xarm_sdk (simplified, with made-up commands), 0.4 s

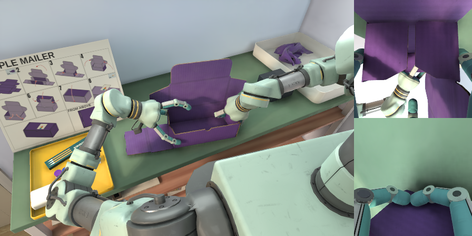R 503 -123 15, 50 3 -87, -74 53 -41, 8, tips 0 -13 129, 8 0 126, -15 5 131. L 470 86 85, -1 -87 -50, 87 23 -43, 127, tips 0 76 147, 68 -41 145, -52 -30 147. Base. Camera -54 230 665, 67 -18 -73, -26 -97 0
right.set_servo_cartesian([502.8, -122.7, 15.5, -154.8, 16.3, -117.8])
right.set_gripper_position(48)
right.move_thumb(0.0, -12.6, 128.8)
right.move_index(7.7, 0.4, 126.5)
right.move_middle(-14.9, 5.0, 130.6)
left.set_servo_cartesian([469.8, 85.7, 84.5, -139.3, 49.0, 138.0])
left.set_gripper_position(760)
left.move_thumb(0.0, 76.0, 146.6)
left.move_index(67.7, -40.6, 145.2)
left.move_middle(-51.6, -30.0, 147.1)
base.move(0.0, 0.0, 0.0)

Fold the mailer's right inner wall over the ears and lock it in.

right.set_servo_cartesian([504.6, -124.1, -3.6, -153.8, 17.4, -116.0])
right.set_gripper_position(0)
right.move_thumb(0.0, -9.2, 128.3)
right.move_index(6.5, 3.5, 127.5)
right.move_middle(-6.9, 4.0, 126.6)
left.set_servo_cartesian([471.3, 87.1, 83.1, -138.9, 48.3, 138.1])
left.set_gripper_position(674)
left.move_thumb(0.0, 73.2, 147.4)
left.move_index(63.4, -35.4, 147.0)
left.move_middle(-51.8, -30.3, 147.1)
